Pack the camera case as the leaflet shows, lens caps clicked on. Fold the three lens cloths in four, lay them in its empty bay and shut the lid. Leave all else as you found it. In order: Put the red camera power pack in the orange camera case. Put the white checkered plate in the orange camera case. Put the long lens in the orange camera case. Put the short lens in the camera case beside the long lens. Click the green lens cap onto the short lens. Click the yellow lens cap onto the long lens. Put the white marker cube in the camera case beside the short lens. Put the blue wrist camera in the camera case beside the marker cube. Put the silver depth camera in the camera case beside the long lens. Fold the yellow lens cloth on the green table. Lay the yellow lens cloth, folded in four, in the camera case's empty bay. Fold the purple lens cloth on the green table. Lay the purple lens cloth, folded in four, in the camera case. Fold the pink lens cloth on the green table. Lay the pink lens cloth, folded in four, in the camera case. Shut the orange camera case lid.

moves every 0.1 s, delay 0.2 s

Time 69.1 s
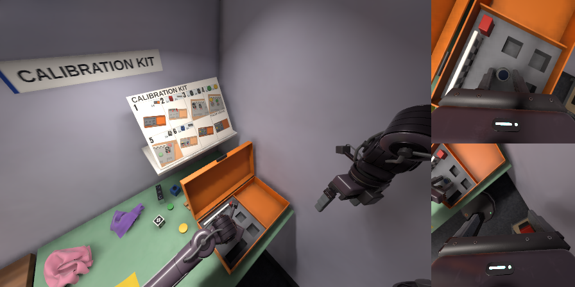C539 R591607306500600500599500515110e616516239 L517675318522590538586500450041e435629240 E491539

L499484498
L499479498
L498480498
L498481498
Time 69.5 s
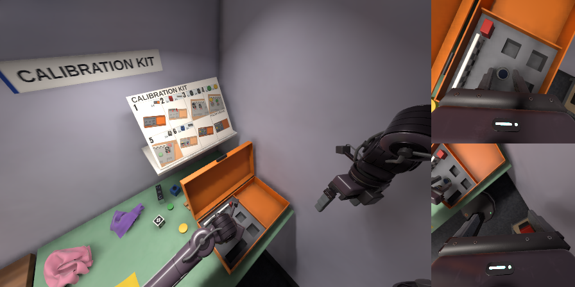C539 R591607306500600500599500514110e616516239 L517671317522590538586500450042e435629239 E491539

L496482497500499500504
L485486492500496500500
L473493486500493500500
L467496483500492500500
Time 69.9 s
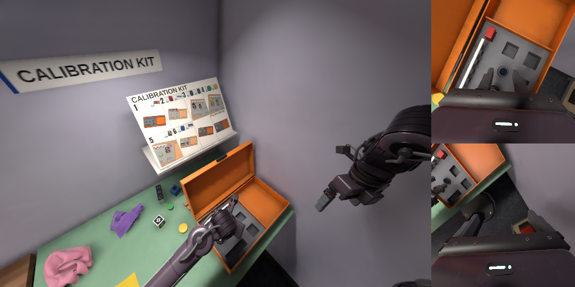C539 R591607306500600500599500514110e616516239 L515663316522590538587500451042e436629238 E491539

L466496483500491500500
L466496483500491500500
L466497485500491500500
L461500493500491500500
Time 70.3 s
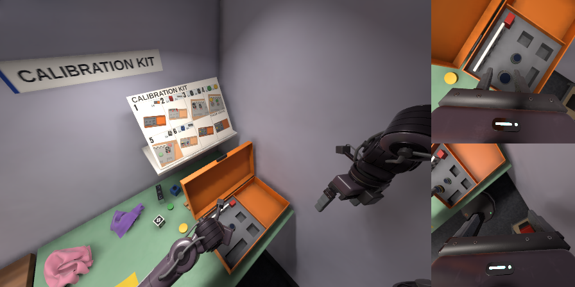C539 R591607306500600500599500515110e617516239 L501661310517590540593500462046e426629231 E491539

L454502501500491500503
L451503504500492500500
L452504503500492501500
L452504504500491501500
